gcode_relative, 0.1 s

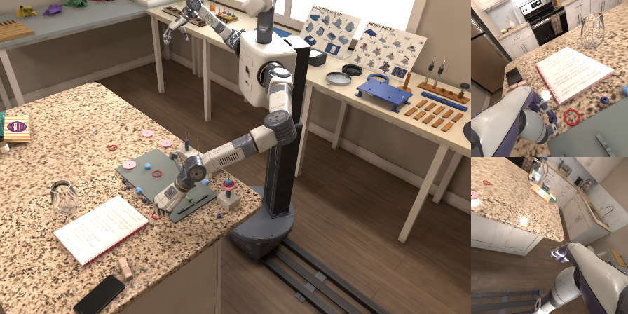R 339 -525 261, 0 0 -100, 100 0 0, 96, tips 15 -12 123, 21 106 124, 4 106 125, -13 107 122, -28 104 102. L 627 518 58, 10 -24 -97, -92 -39 0, 5, tips 15 -32 124, 16 -60 125, 7 -44 69, -9 -40 61, -21 -39 56. Base. Camera 717 1505 1072, -27 -74 -62, -95 32 3

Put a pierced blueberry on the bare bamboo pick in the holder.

T2 G91 G1 X-11.3 Y-15.2 Z11.7 A-0.2 B0.0 C-2.5 S0.0
T2 M100 (middle) 0.0 -0.1 -1.3
T2 M100 (ring) -0.9 -1.0 -1.2
T2 M100 (little) -0.1 -1.0 -0.9
